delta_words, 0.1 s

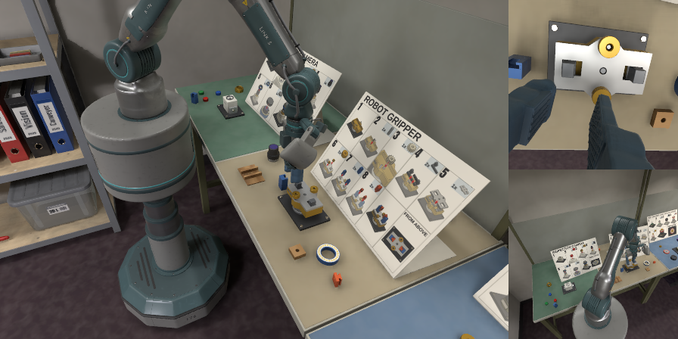R 112 588 686, 1 99 -13, 22 -13 -97, 35. Base. Camera 706, 0 63 77, 100 0 0

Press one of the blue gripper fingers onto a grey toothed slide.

R left 3 up 2 away 25 tipaway 1 ccw 23 tipleft 2 B500500500
